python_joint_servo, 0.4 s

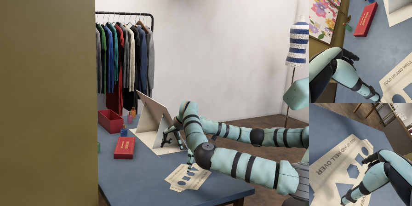R joints 82 29 -39 60 118 -100 -25, 627 -46 33, 0 -3 -100, -8 100 -3, 60, tips 13 -10 103, 13 88 104, 5 37 62. L joints 101 33 -54 66 92 -110 89, 685 64 153, -12 2 -99, -99 -8 12, 61, tips 13 11 103, 13 -89 104, 5 -37 62. Torso joints 139. Base. Camera 39 1166 707, 54 -80 -27, -82 -57 3
right.servo_j([1.431, 0.508, -0.677, 1.042, 2.066, -1.754, -0.440])
right.gripper.move(0.060)
right.move_thumb(0.013, -0.010, 0.103)
right.move_index(0.013, 0.088, 0.104)
right.move_middle(0.005, 0.037, 0.062)
left.servo_j([1.768, 0.577, -0.950, 1.150, 1.601, -1.917, 1.546])
left.gripper.move(0.061)
left.move_thumb(0.013, 0.011, 0.103)
left.move_index(0.013, -0.089, 0.104)
left.move_middle(0.005, -0.037, 0.062)
torso.move(0.139)
base.move(0.000, 0.000, 0.000)

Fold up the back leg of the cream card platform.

right.servo_j([1.432, 0.507, -0.677, 1.039, 2.067, -1.754, -0.441])
right.move_thumb(0.013, -0.010, 0.104)
right.move_index(0.013, 0.089, 0.104)
left.servo_j([1.755, 0.579, -0.942, 1.152, 1.621, -1.912, 1.552])
left.move_thumb(0.013, 0.010, 0.103)
